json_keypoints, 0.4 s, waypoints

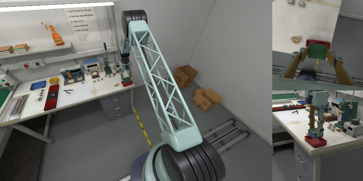R 972 -80 87, 0 0 -100, 4 -100 0, 80. Camera 53 179 896, 62 -26 -74, -39 -92 0
{"arm": {"points": [971.9, -80.3, 207.1, 969.6, -30.1, 87.2, 973.9, -130.4, 87.1]}}

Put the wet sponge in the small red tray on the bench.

{"arm": {"points": [971.8, -80.1, 178.7, 969.5, -30.9, 58.7, 973.7, -129.7, 58.8]}}
